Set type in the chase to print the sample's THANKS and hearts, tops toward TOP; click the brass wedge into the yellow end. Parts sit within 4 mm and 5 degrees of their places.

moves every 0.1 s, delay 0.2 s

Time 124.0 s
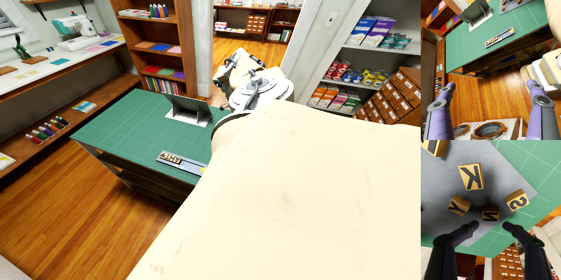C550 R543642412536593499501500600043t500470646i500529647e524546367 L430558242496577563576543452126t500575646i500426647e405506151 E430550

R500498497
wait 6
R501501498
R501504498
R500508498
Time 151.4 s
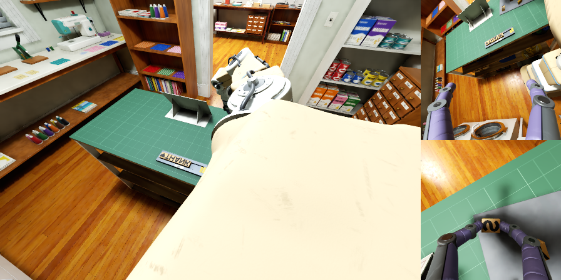C550 R534644423530593522558500418027t500478645i500522646e527545367 L430558242496577563576543452126t500575646i500426647e405506151 E430550

R482486470502509501500
R475493460504512503500
R469497450507514507500
R465498444509516510500
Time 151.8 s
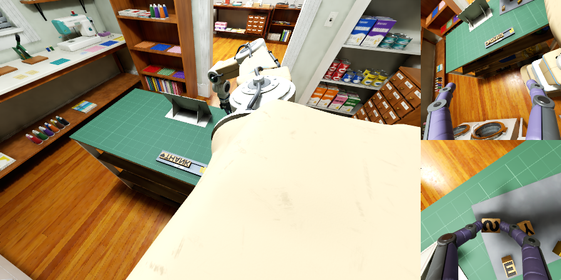C550 R529637416531593520551502414027t500478645i500522646e533539367 L430558242496577563576543452126t500575646i500426647e405506151 E430550

R464498440510516513500
R463499439509516515500
R462500438506518513500
R461500439503519509500
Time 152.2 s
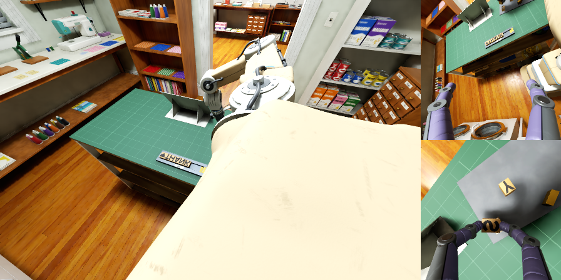C550 R515636395523593527531519407027t500478645i500522646e539537366 L430558242496577563576543452126t500575646i500426647e405506151 E430550

R459500438499520502500e434512506
R460500440495521495500e415506500
R460498442492522490500e410496492
R463500444488522488500e421492484
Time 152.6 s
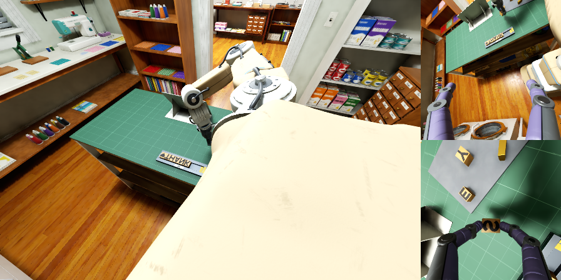C550 R496637367520594526500527404027t500478645i500522646e525541368 L429558242496577563576543452126t500575646i500426647e405506151 E430550

R465502449488520491500e435490480
R470505456490517495500e453496481
R478507466494512498500e467502484
R485509474497509499500e479509488
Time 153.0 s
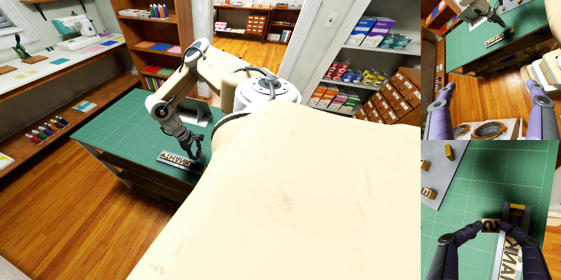C550 R482637345537593505475515404027t500478645i500522646e493538363 L430558242496577563577543452126t500575646i500426647e406506152 E430550

R492507484499505500500
R496504492500503500500
R499501497
hold
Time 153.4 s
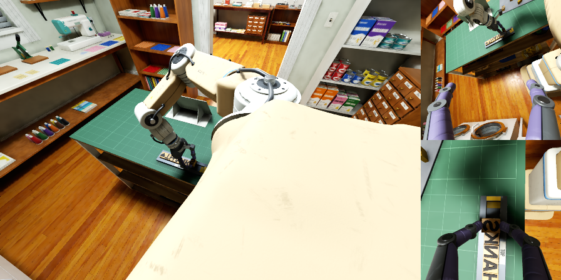C550 R476641336538592498465512407027t500478645i500522646e484540358 L430558242496577563576543452126t500575646i500426647e406506152 E430550

hold
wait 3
R501499500
hold
hold
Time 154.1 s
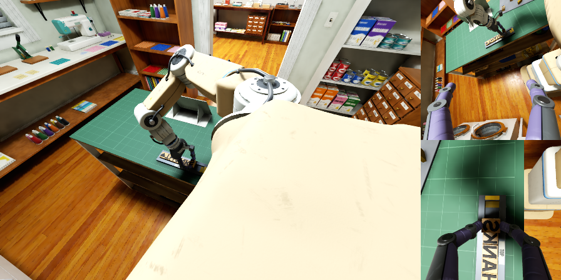C550 R476641336538592497464512407027t500478645i500522646e483541357 L430558242496577563576543452126t500575646i500426647e406506152 E430550

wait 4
R501500499
R502502499
R502504499500499500500
R501504499
R501504499
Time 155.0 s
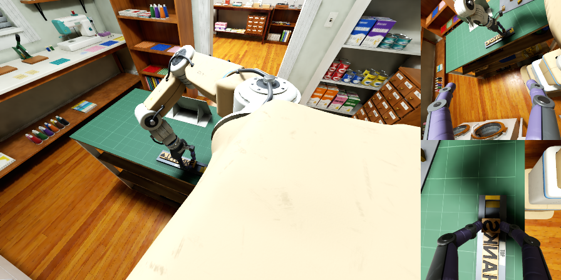C550 R476642336538592497464512407027t500478645i500522646e483541357 L430558242496577563576543452126t500575646i500426647e406506152 E430550

R501504499
R500504499
R500503498
R500500497
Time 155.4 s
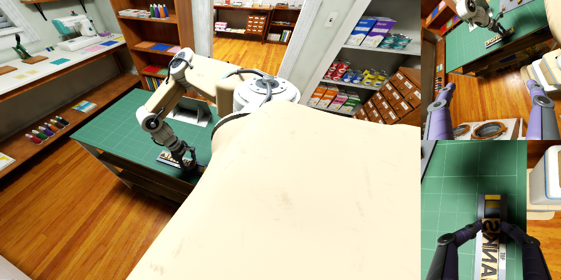C550 R476644336539592498465512407027t500478645i500522646e483543357 L430558242496577563576543452126t500575646i500426647e406506152 E430550

R500499498498500501500
R500500500495500502500
R500502501493500503500
R500502501492500503500
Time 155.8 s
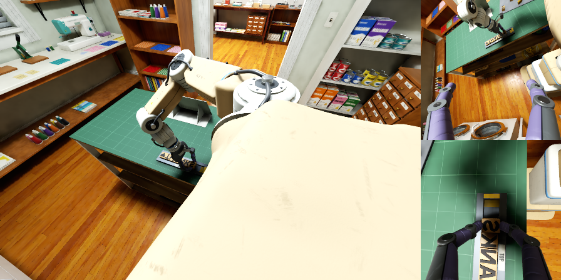C550 R476645336538592497465511407027t500478645i500522646e482543357 L430558242496577563576543452126t500575646i500426647e406506152 E430550

R500503501494500502500
R500503500
hold
R501499499
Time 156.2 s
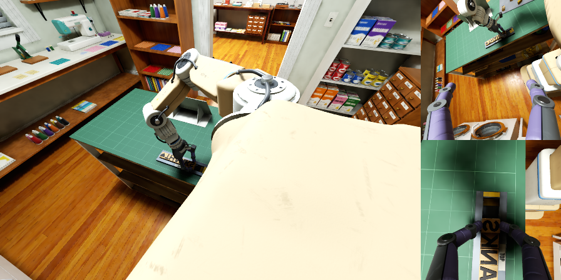C550 R475647336535593488465501406027t500478645i500522646e486544359 L430558242496577563576543452126t500575646i500426647e405506151 E430550

R501499499500500501500
hold
Rt500523491i500466484
Rt500511497i500483495 L501500499
